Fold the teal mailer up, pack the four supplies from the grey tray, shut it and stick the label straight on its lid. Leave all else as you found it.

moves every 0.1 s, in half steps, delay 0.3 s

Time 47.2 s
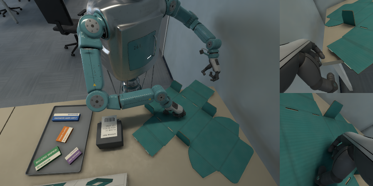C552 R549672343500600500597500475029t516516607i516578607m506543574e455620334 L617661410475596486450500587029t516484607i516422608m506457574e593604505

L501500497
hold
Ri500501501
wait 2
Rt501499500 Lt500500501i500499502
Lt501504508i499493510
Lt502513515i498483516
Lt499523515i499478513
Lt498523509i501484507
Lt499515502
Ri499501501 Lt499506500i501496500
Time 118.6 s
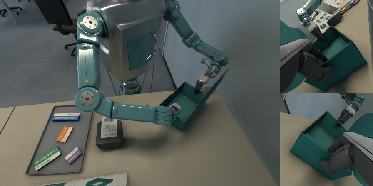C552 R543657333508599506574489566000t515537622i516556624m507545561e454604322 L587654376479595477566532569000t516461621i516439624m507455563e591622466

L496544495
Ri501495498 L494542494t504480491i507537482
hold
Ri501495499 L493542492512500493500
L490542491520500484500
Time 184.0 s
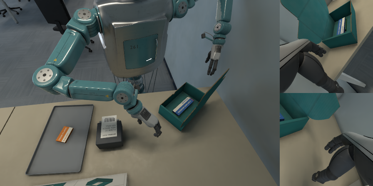C552 R507642311501600500584499445072t515503625i521590625m504590626e417590336 L608636410500600500516500599096t515512623i521394624m504394625e613538484

R369496503501486502500
R368496501503486501500
R370496500503486501500
R370494500501486502500
R371496502501486502500
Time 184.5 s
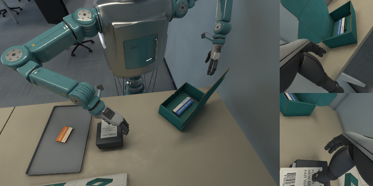C552 R471640312500600500590499457072t515503625i521590625m504590626e388581352 L608636410500600500516500599096t515512623i521394624m504394625e613538484

R371498502500486500500
R373506502500486500500
R377522502500486500500
R384540502500486500500
R388554503501488502500
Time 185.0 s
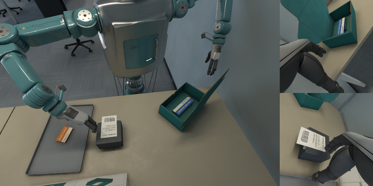C552 R436639313500600500595499468072t515503625i521590625m504590626e373569370 L608636410500600500516500599096t515512623i521394624m504394625e613538484

R399558503501488502500
R424546502500490500500
R451530501500494500500
R477516500
hold
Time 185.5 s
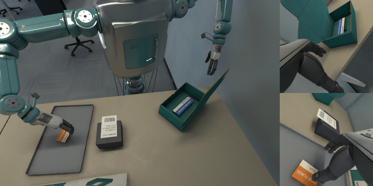C552 R406652314501600500598499479072t515503625i521590625m504590626e371567375 L608636410500600500516500599096t515512623i521394624m504394625e613538484

hold
hold
R500518500
R499538498
R499550498
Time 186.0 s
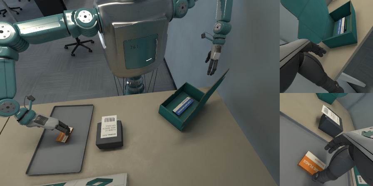C552 R402654313501600500598499480072t515503625i521590625m504590626e371568374 L608636410500600500516500599096t515512623i521394624m504394625e613538484

R499548498
R500538500498502501500
R500524500t500502500i500498500m500497500
Rt500508500i500492500m500492500
R502502499t500512500i500488500m500488500
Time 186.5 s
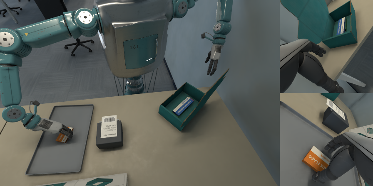C552 R402665313501600500598499480072t515503625i521590625m504590626e373573370 L608636410500600500516500599096t515512623i521394624m504394625e613538484

Rt500511500i500488500m500488500
Rt500510500i500495500m500495500
R500500500t500503500i500495500m500495500
Rt500501500i500498500m500499500
Rt500505499i500495499m500497499
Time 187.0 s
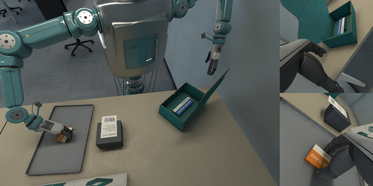C552 R402667313500600500598500479050t515513625i521578626m504578626e374574369 L608636410500600500516500599096t515512623i521394624m504394625e613538484

Rt500510499i500494499m500497499
Ri500495499
Rt501512499i500493499m500495499
hold
hold
hold
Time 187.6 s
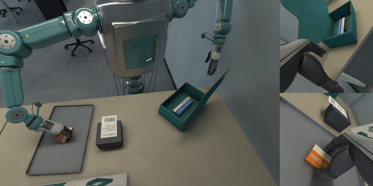C552 R402667313500600500598500480048t515514625i521577625m504577625e374574369 L608636410500600500516500599096t515512623i521394624m504394625e613538484

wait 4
R500498500
R500484500
R500466500
R500448500
R500436500
R500442500
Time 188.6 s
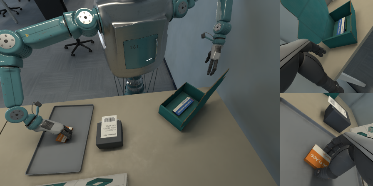C552 R402666313500600500598500480047t515514625i521576625m504577625e373573370 L608636410500600500516500599096t515512623i521394624m504394625e613538484

R500458500
R500478500
R500492500
hold
hold
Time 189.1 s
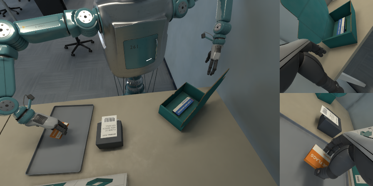C552 R402652313500600499598500480047t515514625i521576625m504577625e371567375 L608636410500600500516500599096t515512623i521394624m504394625e613538484

R517492500502502499500
R540482498502506499500
R571468497500510500500
R597456499500514500500
R613456499500516500500
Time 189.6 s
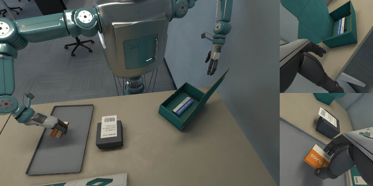C552 R404650313500600500598500478047t515514625i521576625m504577625e370566375 L608636410500600500516500599096t515512623i521394624m504394625e613538484

R619464499500518500500
R625480499500520500500
R629494498499520498500
R629502498499520498500
R629504498500520500500
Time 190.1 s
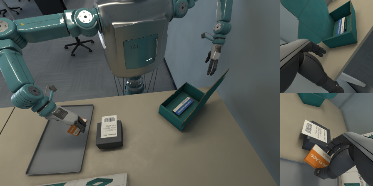C552 R432640313499600500594501465047t515514625i521576625m504577625e371566374 L608636410500600500516500599096t515512623i521394624m504394625e613538484

R629504498500520500500
R631504497499520498500e569556428
R629506498499520498500
R629504498499520498500
R629504498500522500500
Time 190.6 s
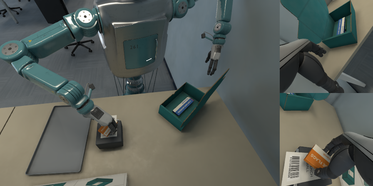C552 R467640312500600500586500449047t515514625i521576625m504577625e381579359 L608636410500600500516500599096t515512623i521394624m504394625e613538484

R629504498500520500500
R630506500499518498500
R626506507499518498500e625530469
R619504529498514501500e618522480
R608502552498508501500e610520492
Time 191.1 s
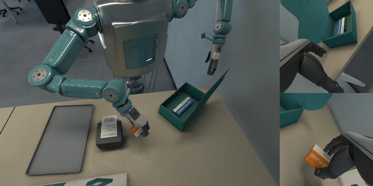C552 R503642311500600501575500434047t515514625i521576625m504577625e409594341 L608636410500600500516500599096t515512623i521394624m504394625e613538484

R601502572e601522502
R594500583e600518510
R594500589e600516519
R593500592e603512526
R593500592e603508533
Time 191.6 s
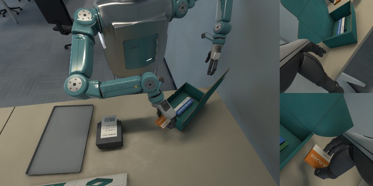C552 R533643324500600500569500428047t515514625i521576625m504577625e440601337 L608636410500600500516500599096t515512623i521394624m504394625e613538484

R591502586e602506540
R579512577e587502541
R563526562e567488531
R539546537e538488518
R516562515e514508514
